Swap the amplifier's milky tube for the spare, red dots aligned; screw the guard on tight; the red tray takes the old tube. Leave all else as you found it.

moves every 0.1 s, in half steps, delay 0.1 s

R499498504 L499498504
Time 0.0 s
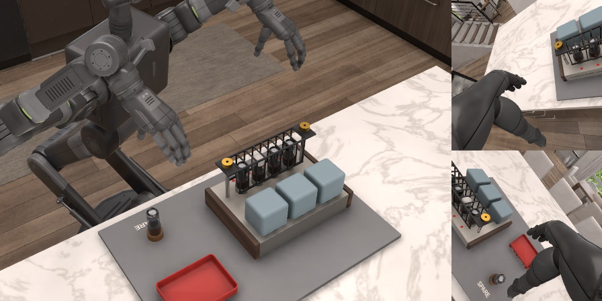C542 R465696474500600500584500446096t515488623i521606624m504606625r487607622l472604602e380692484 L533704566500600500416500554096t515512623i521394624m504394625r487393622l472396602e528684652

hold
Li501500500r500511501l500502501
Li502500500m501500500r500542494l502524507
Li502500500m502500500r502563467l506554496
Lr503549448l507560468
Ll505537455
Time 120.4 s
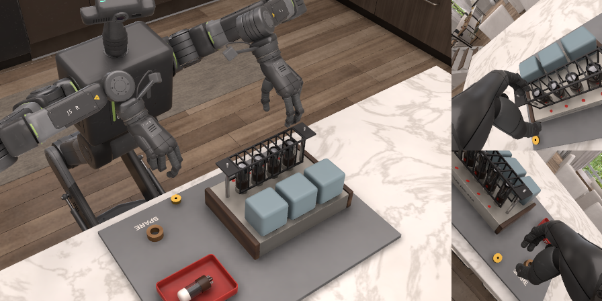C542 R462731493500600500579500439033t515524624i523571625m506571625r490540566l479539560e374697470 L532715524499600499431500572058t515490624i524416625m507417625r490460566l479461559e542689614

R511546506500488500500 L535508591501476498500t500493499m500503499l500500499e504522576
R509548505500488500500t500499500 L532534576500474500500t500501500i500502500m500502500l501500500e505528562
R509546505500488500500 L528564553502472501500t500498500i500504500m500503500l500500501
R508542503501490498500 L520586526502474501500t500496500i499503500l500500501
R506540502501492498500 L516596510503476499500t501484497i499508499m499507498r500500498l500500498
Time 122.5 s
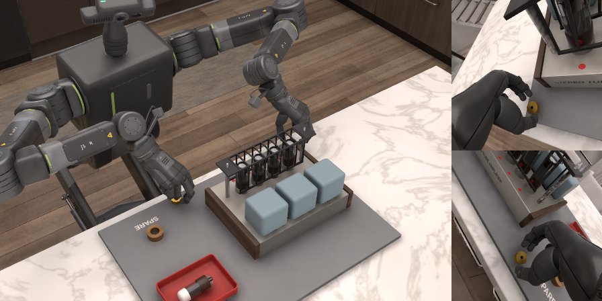C542 R467757495500600500589500454035t515522624i523572625m507572625r490540566l478539560e376710466 L545757545500600500407500537035t515478625i523428625m506428625r490460566l479461559e548707629

R497510501t500505500i500496500m500495500 L497510501500502500500t500494500i500505500m500505500
Li500505500m500505500
Rt500504500i500496500m500495500 Lt500495500i500505500m500505500
Rt500503500i500496500m500495500 Lt500495500i500505500m500505500
Rt500503500i500496500m500495500 Lt500495500i500505500m500505500
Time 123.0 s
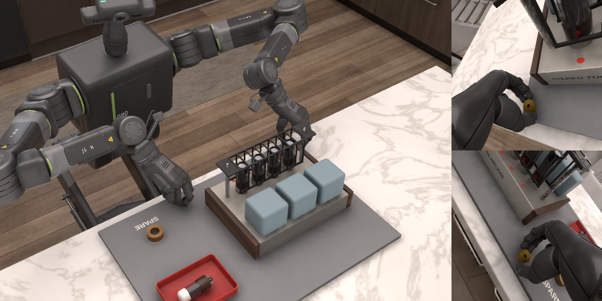C542 R467760495500600500589500454025t515527624i523568625m506566625r490540566l478539560e376711466 L545760545500600500407500538023t515472625i523434625m506434625r490460566l479461559e549708629

Rt500504500i500496500m500495500 Lt500500499i500505500m500501500
Rt500499500i500496500m500501500 Lt501495498i500502499m500503498
Ri500498500m500501500 Lt501488497i499503499m500505498r500500498l500500498
Rt500506499m500496499r500500499l501500499 Lt502483495i499505498m500507497r500500497l501500497
Rt501512497i500498499m499494498r500500497l501500497 Li499506498
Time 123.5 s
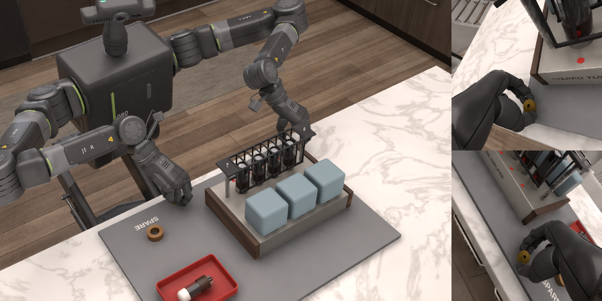C542 R467760495500600500589500454022t515526625i524563625m507564626r490540566l478539560e376711466 L545760545500600500407500538019t515471624i524437625m506436625r490460565l479461559e549708629

Rt501508498i500499499m500496498 Lt501485496i499507498m499508497r500500497l501499497
R497488501t500508498i499497499m500496498r500500497l500500497 L497490501r500500497
R497474501t500508498i499496499m500495498r500500497 L497478501l500500498
R497450501t500509498i499495499r500500497l501500498 L498458499m500508497r500500497l500500498
R497430501500498500500r500500497l501501498 L498442499
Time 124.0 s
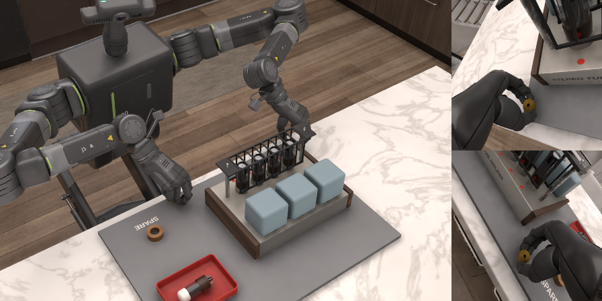C542 R467758495500600500589500454019t516529624i523564625m506562625r490540562l479539556e376710466 L545758545500600500407500538018t515469624i524437625m506436626r491460561l479460555e549708630

R500414500500488500500r500500497l501501498 L497424501500496500500r500499497l500499498e491466497
R500404500500478500500l500500498e487464512 L497410501500492500500e489458494
R498398499500470500500r500501498l500500498e485466512 L497402501501488498500e488454487
R497390501500466500500e490470509 L498400499501486498500t500486496r499499499l500499499
R500392500500462500500e504476508 L497402501500484500500
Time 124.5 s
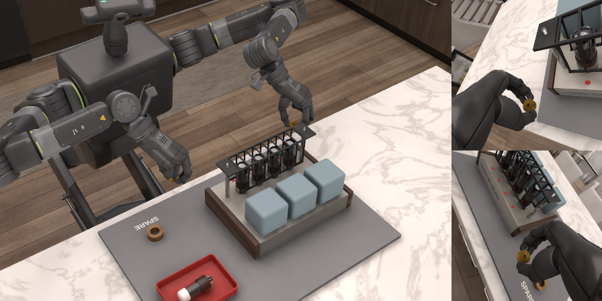C542 R467737495500600500594500466019t515529624i523563625m506562625r491540558l479540553e374702469 L545740545500600500406500533018t515469624i524437625m506436626r491459557l479459552e546700628

R506396500500460500500r499501499l500501499e512476507 L499402497500482500500
R524412494501458498500 L500406487500480500500r500499499e479448465
R543432488500458500500 L500414470500480500500e470434455
R569460480500458500500r500501499l500501499 L503436446500480500500e468438435
R587480476500460500500t501511497m500494498 L505460423500480500500e465444419
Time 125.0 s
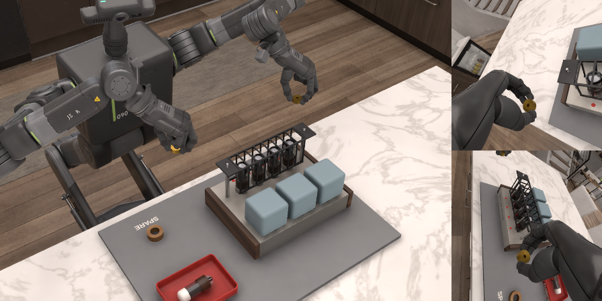C542 R471715494500600500600500499019t515529624i523563625m506562625r490542557l479541551e379697470 L545717542500600500402500518018t515469624i524437625m506436626r490458556l478458551e542687621

R597496473500462500500t501512497i499494498r500501499 L507486409500482500500e465456409
R597502473498462499500t501514496m500493498 L507498409501484498500e467470409
R582506479499466497500 L504506425499486497500e476488421
R566508483499472497500 L502512443499488497500e483500434
R535514491499480497500 L501516468498492499500e493504461
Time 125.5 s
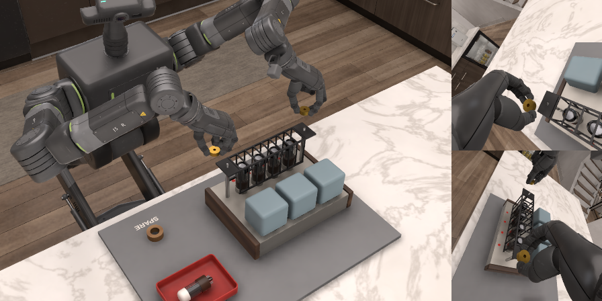C542 R494713488499600500595501532018t515529624i523563625m507562626r490543556l478542551e403699472 L547713522500600501400500503018t515469624i524437625m506436626r490458556l478458551e533677600

R514516497498488499500 L498514487498494499500
R500514500500494500500 L498510499
hold
hold
hold
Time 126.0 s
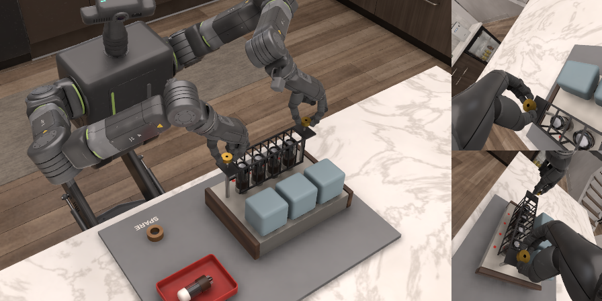C542 R499717486500600500591500542018t516529624i523563625m507562626r490543556l478542551e409701473 L547716517500600500400500499018t515469624i524437625m506436626r490458556l478458551e533678595

hold
R500502500 L495502502
R500506500 L495506502
R500508500 L495508502
R497506501 L497506501
R497506501 L497504501
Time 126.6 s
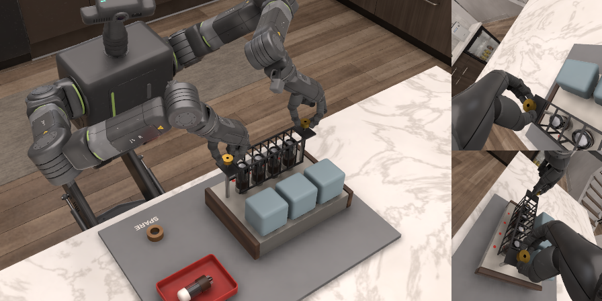C542 R499718486500600500591500542018t516529624i523563625m507562626r490543556l478542551e409702473 L547718517500600500400500499018t515469624i524437625m506436626r490458556l478458551e533679595

R497506501 L497504501
R497506501 L497504501
R497504501 L499506502
hold
hold
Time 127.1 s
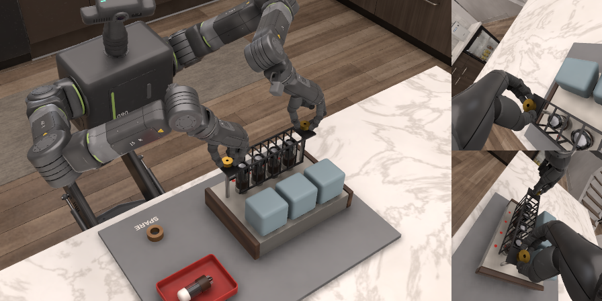C542 R499720486500600500591500542018t516529624i523563625m507561625r490543556l478542551e408703472 L547720517500600500400500499018t515469624i524437625m506436626r490458556l478458551e534679595

hold
R497500501500526500500t501519494i499491497m499491496 L497498501502526501500t502480493i499510496m500511495r500499500
R497500501498554499500t501521493i499490497m499490495 L497498501502554501500t502478492m500512495
R497498501498578499500t501522493i499489497 L499498504500578500500e531524562
R497498501500588500500t502522493 L499498504498588499500
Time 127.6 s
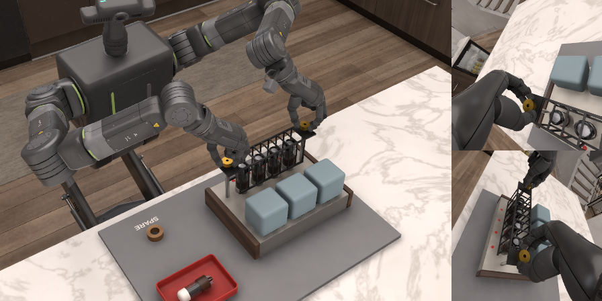C542 R499720486500600499598500520017t515530624i524562625m506561625r490543556l478542551e406701472 L547720517500600501402500522017t515469624i524438625m507436625r490457556l478458551e536681599

R498500499501594498500e485446518 L499498504498594499500i498510497
R498498499501596498500m499489496 L499498502499596502500
R498498499500596500500 L499498502499596502500
R498498499500598500500 L499498502500596500500e523546532
R498498499500598500500e547450547 L499498502500596500500
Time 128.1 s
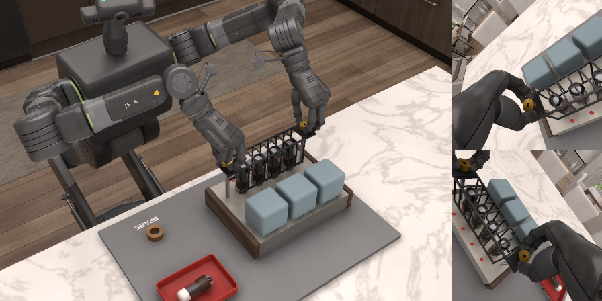C542 R499720486500600500582500443016t515530624i524562625m505560625r490543556l478542551e403689476 L547720518500600500448500585017t516469624i524438625m507436625r490457556l478458551e544691613

R497498501500596500500 L499498502500596500500
R497498501500596500500e566460558 L500498500499596502500
R497498501500596500500 L500498500499596502500
R496498501500596500500 L500496500500596500500
R496500501500594500500e572482566 L498496499500594500500
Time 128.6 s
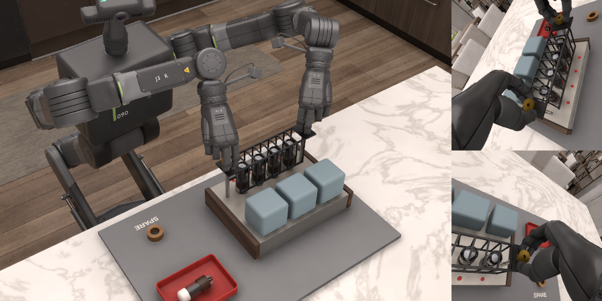C542 R499720486500600499514499401016t514530624i524562625m505560625r490543556l478542551e417679489 L547720518500600500527500596017t516468624i524437625m507436625r490457556l478458551e547700612

R497498501500584500500 L498496499500584500500
R497498501500570500500t503517495i498492497m500493497e558514540 L497498501502572501500t499484495i498509497m499509496
R497498501503544499500t501506499i499497499m500498499 L497498501502546501500t499495499i499503499m500503499
R496498501500512500500t500499500i500501500m500501500 L497496501502514501500t500501500i500499500m500499500
R497498501500462500500t500499500m500501500e470482489 L497496501503462499500t500501500e506492536
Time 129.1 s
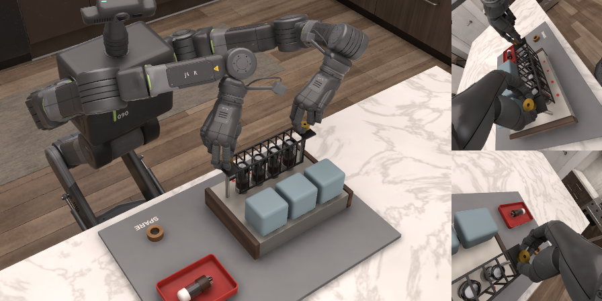C542 R499720486500600500458500409018t514528625i524562625m505561625r490543556l478542551e431679500 L548720518500600499575500566018t517470624i524436625m507436625r490457556l478458551e546703598

R497498501500418500500t501499500i500502500m500502500e433472467 L497498501501418498500t500501500i500498500m500498500
R496498501500392500500t500498500i500502500m500502500 L495498502500392500500t500502500i500498500m500498500
R497498503500384500500t500495500i500506500m500507500r500499501l500499501 L496498501500384500500t500505500i500496500m500496500r500501501l500501501
R498500499502384501500m501508499r500497503 L496498499500382500500t499505500i499496500r500500503l500501504e491466554
R498500499502384501500t500499500m501505500r500498506l500499504 L495498496498384499500i499498500r500501504l500501503
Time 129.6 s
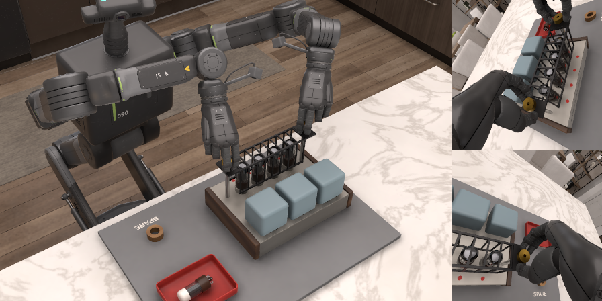C542 R499720486500600499531499405028t514524625i524567625m505567625r490542556l478541551e416677491 L548720518500600501511499599027t517474624i524432626m507431626r490458557l478459552e547700612

R496498499501384498500l500499503 L494496498498384499500t499501500l501501506
R497498501501386498500t501501500r500500503l501499506 L494496500500384500500r500503504e473444480
R498498499501384498500r500500502l501499504 L496496499500382500500t499500500r500502504
R498498499500386500500t500502500m500499500r500500504l501499504 L498496499500384500500t499499500i500501500m499502500r500501505l500501502
R498498499500386500500t500506500i499495500m500495500 L498498499500384500500t499495500i500506500m499506500e458448423
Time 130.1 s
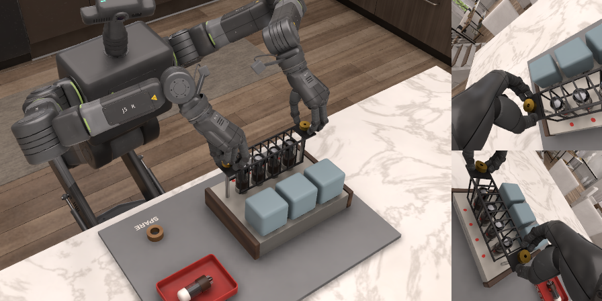C542 R499720486500600499596500473031t515524625i524569625m506570625r490540563l479539558e402690475 L547720518500600500423500564030t515476624i523430626m507430626r490460563l479460559e542688612

R498498499500386500500m500495500 L497498501500384500500t500495500l500500501
R497500501501412498500t500505500i500495500m500495500 L497498501501412498500t500495500i500506500m500506500
R499498502501452498500t500500499i500495500m500494500 L497496501501454498500t501500500i500506500m500506500
R499498504t500499500i501500500m500495500 Li500506500m500501500
R499498504499500502500m500494500 Li500506500m500500499
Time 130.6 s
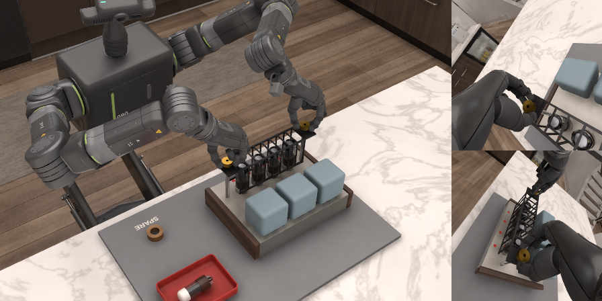C542 R499720486501600500591499541020t515528624i524564626m506562626r490540566l479539559e407703472 L547720517501600500400501500020t515473625i524439626m506437626r490460566l479461560e534679596

R497498503499530502500t501507499i499497499m500498499 L497498503501528503500t501492498i500503499m500505498l500500499e510504521
R496498501500570500500t502516496i498492498m500495497r500501498l500501498 L495498502501568503500t501483495i499506497m500509496r500500497l500500497
R495498502500600500500t502523493i498489497m500492495r500500497l501500497 L495498502500600500500t501477493i498510496m500511496l501500497
R497498503500610500500t502519493r500500497l501500497 L497498503498612499500t501479494i498510496r500500497e542548577
R499498504500614500500t503521492i498488496m499489495r500500497l501500498 L497498503500616500500t501478493i497512496m499512495r500500497l501499498
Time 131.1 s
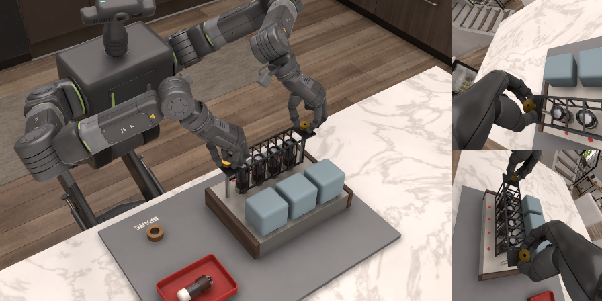C542 R499720486500600500600500494017t514531624i524563625m507562625r490540563l479539557e402698472 L547720517500600500411500545017t516470624i524440626m507438626r490460563l479461557e538683604

R499498504498616499500r500500497l500500498 L499498502499616502500r500500497l501500498
R499496502498618499500t505521493r500500497l500500498e547432553 L499498502499618502500t500478492i498512495r500500497l500500498e529556532
R499496502498618499500r500500497l500500498 L499498502499618502500r500500497l500500498e526562510
R499496502500616500500 L499498502498616499500
R500498500500616500500r500501498l500501498e587468570 L499498502499616502500r500499498l500499498
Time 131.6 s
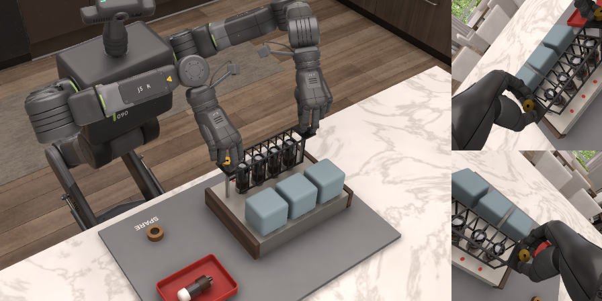C542 R499720486500600500551500414016t514530624i523563625m506561625r490540559l479539554e409683482 L547720517500600501489499599016t516470624i524440625m506438626r491460559l479460554e546696615

R500498500500618500500 L500498500499616502500
R500496500499614502500e592492576 L500498500499614502500
R500496500499600502500m500491496r499501499l500501499 L498498499499600502500t499479493i497512496r499499498l500499499
R499496502499562502500 L498498499499564502500
R498498499500524500500
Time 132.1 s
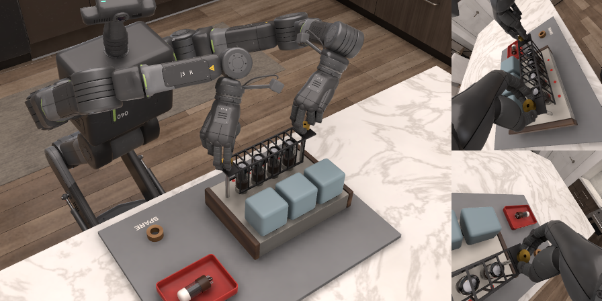C542 R499720486500600500462500407016t513530624i523562625m506561625r490541557l478541552e429679499 L547720518500600500572500569016t516470624i524439625m506438626r490459557l478459552e547704600

Rr500501499l500501499 Lt498479493r500498499l500500499
hold
R500496500t505520493i499490497m500491496 Lt499481493i498511496m500511495
R500496500500500500500t502509498i500496499m500496499 Lt499491498i499505499m500505498r500501500
Rt500499500i499500500m499500500r500499501l500499501 Lt501500500i500499500m499500500l500500501
R500496500500470500500t500499500i499501500m500501500e477486492 L500498500503472499500t500501500i500499500m500499500
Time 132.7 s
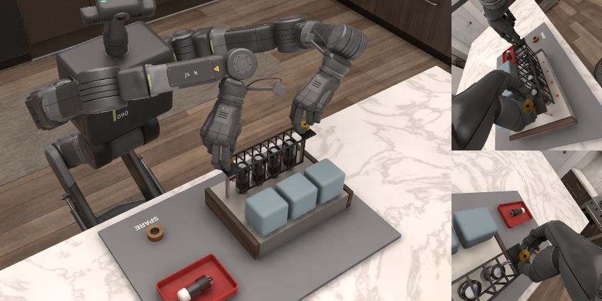C542 R499720486500600500458500409017t513530624i524563625m506561625r490542556l478542551e431679500 L547720518500600499575501566017t516470624i524439626m506438626r490457556l478459551e546704597

R500498500502428501500t500499500i500502500m500502500e442474473 L500498500503430499500t500501500i500498500m500498500
R497496501502396501500t501499500i500502500m500502500 L497496501500398500500t500502500i500498500m500498500
R495496502500386500500t501497500i500504500m500503499 L495496502498384499500t500504500i499498500m500497500
R495498502500386500500t501496500i500504500m500506499r500500502l501499502 L496496501498384499500t499504500i499495499m500495500r500501502l500500502e495470562
R496498501500384500500t501497500r500499506l501498503 L496496499500384500500i499494499r500501506l501502505
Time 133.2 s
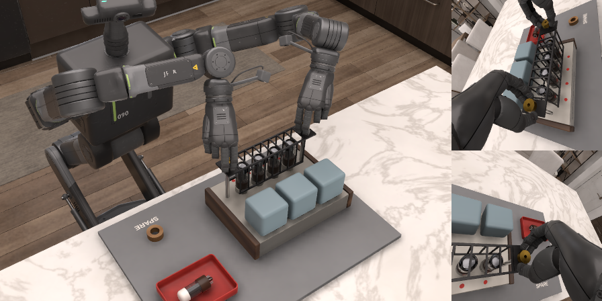C542 R499720486500600500516500401024t513527624i523566625m506565626r490541557l478541552e418676492 L548720518500600501526499597024t516474624i524434626m505435626r490458556l478459552e548702610

R496498499500382500500t501499500i501502500m501503500l501499505 L496496499500382500500t499501500i500497500r500501505l501501503
R496498499501382498500 L494498498500382500500m501499499l501502503
R498498499503382499500r500500502l500500504 L496498501498380499500r500500502l501501503e471440464
R497498501502384501500r500500502l500500502 L497496501498380499500r500500502
R497498501502384501500t501505500i500495500m500495500r500500503l500500502 L497494501500382500500t500494500i500506500m500504500r500500504l500500503
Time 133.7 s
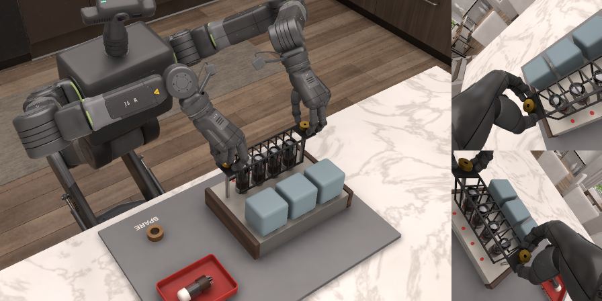C542 R499720486500600499592500460031t514524624i524569625m507570625r490540563l478539558e402689476 L547720518500600501433499574031t515476624i523430626m506431625r490460562l479461557e543691612

R497500501500386500500 L498498499500386500500e457456412
R498498499501406498500t500505500i500495500m500495500 L498498499500406500500t500495500i500507500m500504501
R499498502501444498500t500504500i500495500m500495500 L497498501500444500500t500500499i500507500m500505501
Rt500499500i500495500m500495500 L499498504502480501500t501500500i500507500m500505500
R499498504t500503499i499498499m499499499 Lt500499500i500503499m500501499
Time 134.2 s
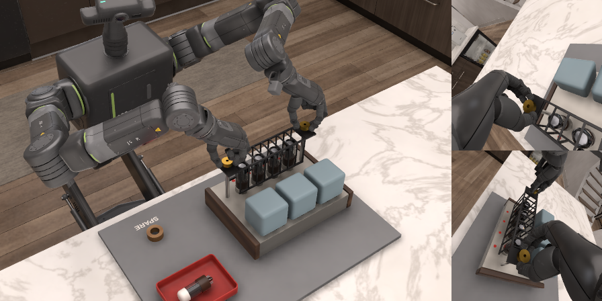C542 R499720486501600500592499540020t515529625i524564626m507564625r490540566l478539559e407703472 L547720517500600499400500501021t515472625i524438626m506435626r490460566l478461560e535681596

R497498503497520501500t501513496i499495498m499497498r500500498l501500498 L494498504502520501500t501489498i499504498m500503498r500500499l501500499
R496498501499560502500t502522493i498492497m499494497r500500497 L495498502502560501500t501480494i498508497m500506497r500500497l501500497
R497498503500596500500t503523493i498490497m500492497r500500497l501500497 L497498503500596500500t502476492i498512496m499510496e537532573
R499498504501612498500i498489496m500491496r500500497 L499498504499612502500t501478492i498513495r500500497l501500497
R499498504498616499500i498488496r500500497l500500498 L499498504499618502500i498514495m499511495r500500497l501500497
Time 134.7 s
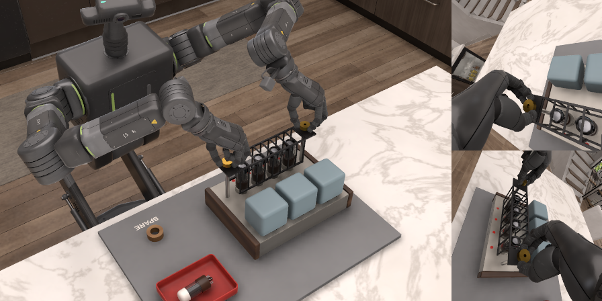C542 R499720486499600500600501508017t514531624i523563625m506563625r490540564l479540557e403699472 L547720517500600501406500533017t516470624i524439626m506437625r490460563l479461557e539684603

R499498502500618500500m500490496r500500497l500500498e521428542 L499498502499620502500e533556557
R499498502500620500500r500500497l500501498 L499498502498620499500r500500497l500500498
R499498502500620500500 L499498502498620499500
R500498500500620500500r500501497l500501498e578452567 L499498502499618502500m500511496r500499497l500499498
R500498500500620500500 L500498500499618502500
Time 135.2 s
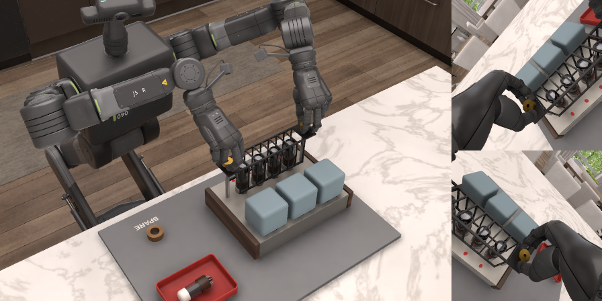C542 R499720486500600500561500421017t514531624i523563625m506562625r490540559l479540554e408683482 L547720518501600501477500597016t516469624i524439626m505437625r491460559l479461554e546697615

R500498500500616500500e590478573 L500498500499616502500
R498498499499616502500t504522492r500501499l500501498e594492576 L500498500499616502500t500479492r499499499l500499499
R497498501499604502500t503516495i499492498m500494498l500501499 L498498499499606502500t500485495i498510497m500508497
R497498501499568502500t501505499i500498499m500498499l500500501 L498498499499568502500t500496499i499503499m500502499r501500500
R497498501500520500500t500499500i500501500m500501500r500499501l500499501 L498498499500520500500t500501500i500499500m500499500r501501501l500501501e494496481
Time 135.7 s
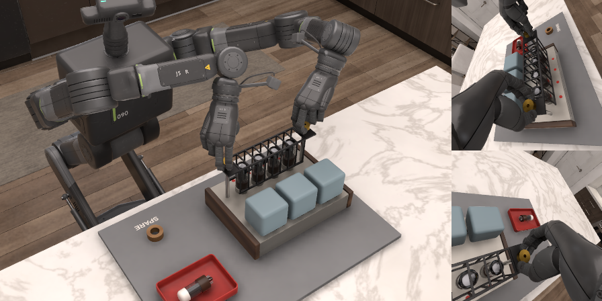C542 R499720486500600500469500405017t514530624i523563625m506562625r490541557l478542551e429678499 L547720518500600500567500575016t516469624i524439626m506437625r490458557l479459552e547704600

R497498501500460500500t501499500i500502500e469484487 L497498501501460498500t499501500i500499500
R497498501502414501500t501499500i500502500m500502500e432474465 L497498501501416498500t499501500i500499500m500498500
R495498502502390501500t501498500i500502500m500502500 L496498501500390500500t499502500i500498500m500498500
R495498502502384501500t501496500i500504500m500504500r500500502l501500501 L496498501499384502500t500505500i499493499m500495500r499500501l501500501
R497498501500384500500m500505500r500499503l501498503 L496498499499384502500t500504500i499493499r499500503l500500502e491466554
